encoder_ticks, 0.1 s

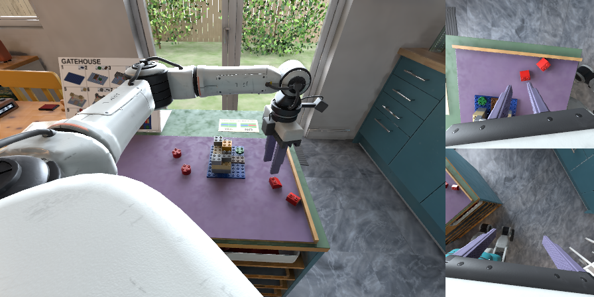R joints 134 55 -95 105 -56 113 -125, 361 -270 347, 0 0 -100, 0 -100 0, 128. L joints 86 47 -85 90 -93 93 13, 507 266 87, 0 1 -100, -51 -86 -1, 41. Torso joints 302. Base. Head 48 41. Camera 127 62 500, 51 56 -66, 74 -67 0
3571,2675,965,3237,1405,3329,627,128,3031,2584,1080,3077,993,3104,2193,41,302,0,0,2048,2594,2514

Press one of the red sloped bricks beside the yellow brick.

3571,2675,965,3237,1406,3330,628,128,3002,2546,1071,3063,971,3069,2232,41,303,0,0,2048,2593,2514
